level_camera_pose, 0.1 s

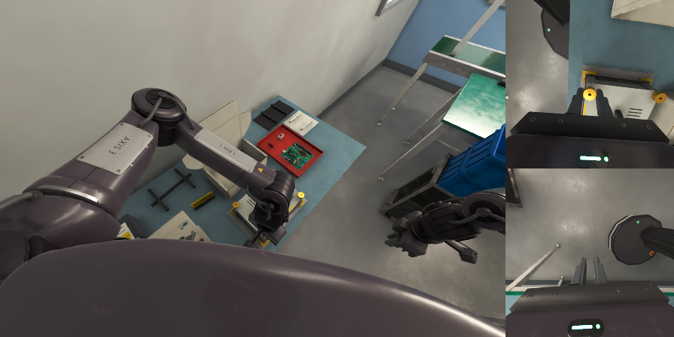R 436 609 112, -1 100 0, -63 -1 -77, 12. L 40 641 143, 0 100 0, -73 0 68, 23. Base. Head 10 58. Camera 741, 0 85 53, 100 0 0
R609652278499600500437499423012 L510660286500600500427500568023 B500500500 E500500

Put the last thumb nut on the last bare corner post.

L510661286500600500427500568000
